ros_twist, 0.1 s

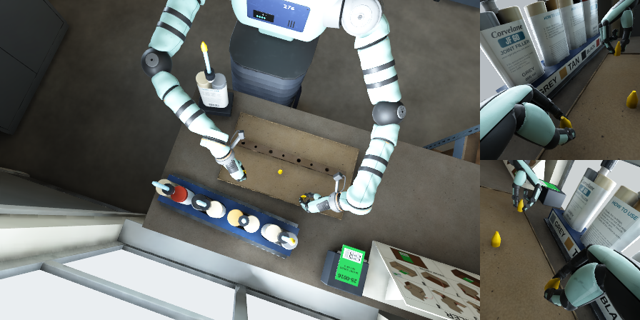R 561 46 63, -17 24 -96, 81 59 0, 4, tips 13 26 104, 14 49 105, 5 37 58. L 578 279 50, -27 -40 -87, -83 55 0, 3, tips 13 -27 104, 14 -49 105, 5 -36 58. Base. Camera 721 90 1061, -20 -7 -98, -31 95 0

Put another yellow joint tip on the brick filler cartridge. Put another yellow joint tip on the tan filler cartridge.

right_twist: {linear: {x: 0.014, y: -0.020, z: 0.228}, angular: {x: 0.01, y: 0.00, z: -0.52}}
right_gripper: {position: 0.000}
right_thumb: {thumb_x: -0.010, thumb_y: -0.030, thumb_z: 0.010}
right_index: {index_x: -0.010, index_y: 0.030, index_z: 0.010}
right_middle: {middle_x: 0.000, middle_y: 0.000, middle_z: 0.000}
left_twist: {linear: {x: 0.051, y: -0.055, z: 0.151}, angular: {x: -0.01, y: 0.02, z: 0.28}}
left_gripper: {position: 0.000}
left_thumb: {thumb_x: 0.000, thumb_y: 0.000, thumb_z: 0.000}
left_index: {index_x: 0.000, index_y: 0.000, index_z: 0.000}
left_middle: {middle_x: 0.000, middle_y: -0.001, middle_z: -0.017}
cmd_vel: {linear: {x: 0.000, y: 0.000}, angular: {z: 0.00}}
